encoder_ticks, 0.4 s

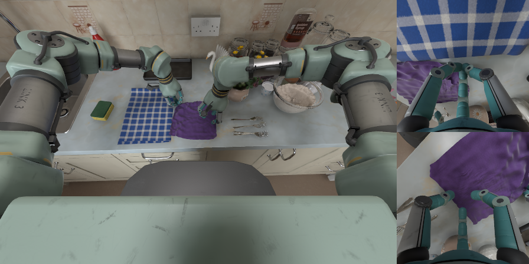R joints 89 25 -106 103 108 -79 76, 471 -54 965, 1 14 -99, 90 42 7, 37, tips 0 -27 147, 23 13 147, -23 13 147. L joints 91 21 -118 77 -96 64 63, 584 106 930, 6 -16 -99, 88 48 -2, 0, tips 0 5 148, 7 -4 147, -6 -2 148. Torso joints 468. Base. Head 0 60. Camera 94 1 1486, 50 0 -87, 0 -100 0
3058,2332,847,3223,3279,1155,2910,37,0,-27,147,23,13,147,-23,13,147,3086,2290,705,2918,956,2771,2763,0,0,5,148,7,-4,147,-6,-2,148,468,0,0,2048,2047,2730

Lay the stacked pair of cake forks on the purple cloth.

3105,2413,804,3306,3292,1132,3023,37,0,-26,147,23,13,147,-23,13,147,3064,2334,743,2936,982,2729,2704,57,0,-30,120,-33,19,106,36,21,102,468,0,0,2048,2047,2730
